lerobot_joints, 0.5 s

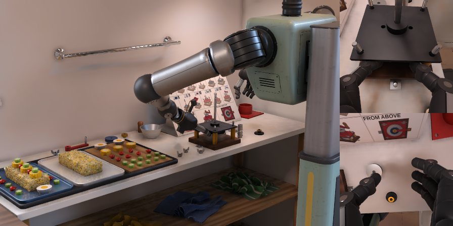R joints 109 67 -121 98 -64 -3 -145, 559 -453 156, 24 -3 -97, -11 -99 0, 50, tips 0 -35 145, 23 33 146, 0 33 147, -23 33 147. L joints 64 26 -93 82 -33 19 133, 510 -101 63, -11 -82 -57, -99 15 -3, 44, tips 0 31 145, 23 -102 129, 0 -30 146, -23 -103 129. Torso joints 756. Base. Camera -925 1640 748, 66 -71 -26, -73 -68 0
{"right_j1.pos": 109.1, "right_j2.pos": 67.4, "right_j3.pos": -121.3, "right_j4.pos": 97.9, "right_j5.pos": -64.0, "right_j6.pos": -3.3, "right_j7.pos": -144.5, "right_grip.pos": 40, "right_thumb_x.pos": 0.0, "right_thumb_y.pos": -34.9, "right_thumb_z.pos": 144.9, "right_index_x.pos": 23.0, "right_index_y.pos": 32.6, "right_index_z.pos": 146.5, "right_middle_x.pos": 0.0, "right_middle_y.pos": 33.1, "right_middle_z.pos": 146.9, "right_ring_x.pos": -23.0, "right_ring_y.pos": 32.9, "right_ring_z.pos": 146.8, "left_j1.pos": 63.8, "left_j2.pos": 25.8, "left_j3.pos": -92.7, "left_j4.pos": 82.0, "left_j5.pos": -32.9, "left_j6.pos": 19.2, "left_j7.pos": 133.2, "left_grip.pos": 35, "left_thumb_x.pos": 0.0, "left_thumb_y.pos": 31.3, "left_thumb_z.pos": 144.9, "left_index_x.pos": 23.0, "left_index_y.pos": -102.3, "left_index_z.pos": 129.4, "left_middle_x.pos": 0.0, "left_middle_y.pos": -30.1, "left_middle_z.pos": 146.3, "left_ring_x.pos": -23.0, "left_ring_y.pos": -102.6, "left_ring_z.pos": 129.0, "t1.pos": 755.9, "forward.pos": 0.0, "left.pos": 0.0, "turn_left.pos": 0.0}

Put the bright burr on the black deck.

{"right_j1.pos": 109.1, "right_j2.pos": 67.4, "right_j3.pos": -121.3, "right_j4.pos": 97.8, "right_j5.pos": -64.0, "right_j6.pos": -3.3, "right_j7.pos": -144.5, "right_grip.pos": 62, "right_thumb_x.pos": 0.0, "right_thumb_y.pos": -52.6, "right_thumb_z.pos": 148.5, "right_index_x.pos": 23.0, "right_index_y.pos": 61.5, "right_index_z.pos": 147.1, "right_middle_x.pos": 0.0, "right_middle_y.pos": 52.2, "right_middle_z.pos": 149.4, "right_ring_x.pos": -23.0, "right_ring_y.pos": 62.2, "right_ring_z.pos": 146.4, "left_j1.pos": 63.7, "left_j2.pos": 25.7, "left_j3.pos": -92.8, "left_j4.pos": 81.8, "left_j5.pos": -32.9, "left_j6.pos": 19.1, "left_j7.pos": 133.0, "left_grip.pos": 34, "left_thumb_x.pos": 0.0, "left_thumb_y.pos": 31.8, "left_thumb_z.pos": 144.6, "left_index_x.pos": 23.0, "left_index_y.pos": -102.2, "left_index_z.pos": 129.6, "left_middle_x.pos": 0.0, "left_middle_y.pos": -29.6, "left_middle_z.pos": 146.4, "left_ring_x.pos": -23.0, "left_ring_y.pos": -102.7, "left_ring_z.pos": 128.9, "t1.pos": 755.9, "forward.pos": 0.0, "left.pos": 0.0, "turn_left.pos": 0.0}
